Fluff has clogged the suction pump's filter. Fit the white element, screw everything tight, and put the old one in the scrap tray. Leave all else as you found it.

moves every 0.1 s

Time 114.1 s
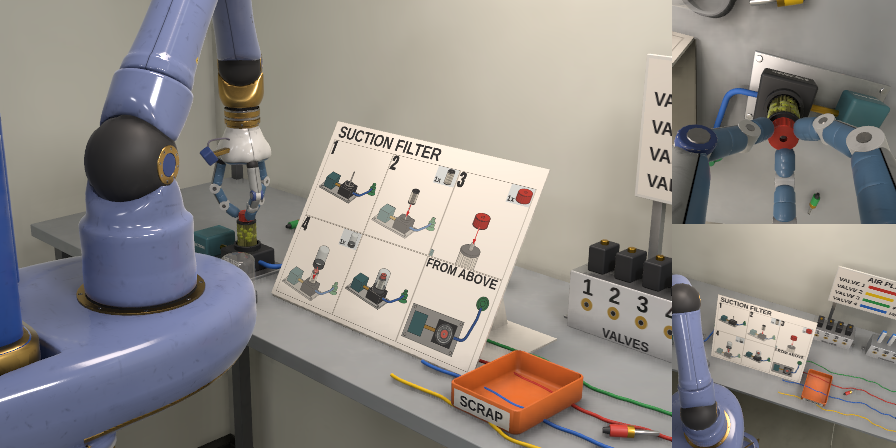C519 R463634660500600500457500590020t500482644i515509644m485510644e460519598

R501500499500445501500
R501500500500444500500i490493495m509494495
R501500500500445500500
R501500500500445500500
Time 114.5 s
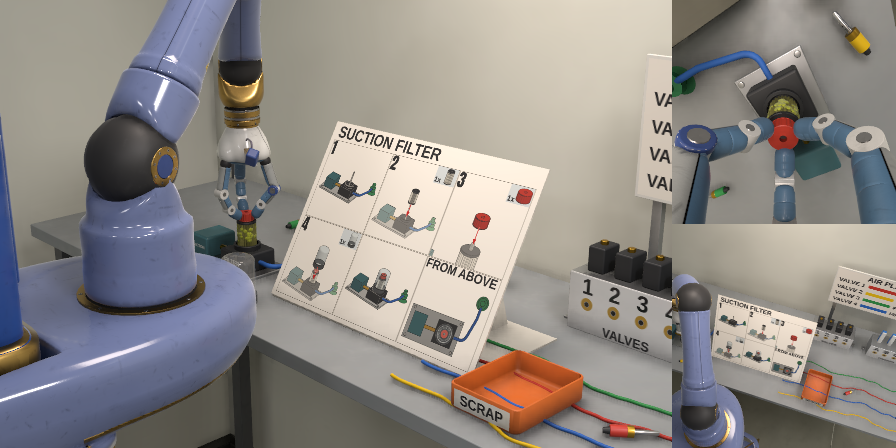C519 R463634660500600500402500519020t500482644i515509644m485509644e467521596

R501500500500444501500
R501500500500444501500
R501500500500446500500
R501500500500445500500
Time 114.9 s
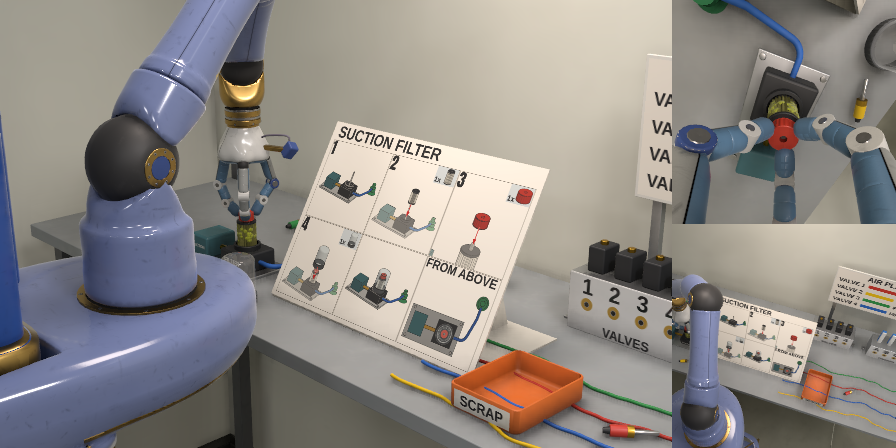C519 R463634660500600500421500439020t500482644i515509644m485509644e475524595

R501500501500445501500
R501500500501445501500
R501500500501449501500
R500500501500468500500
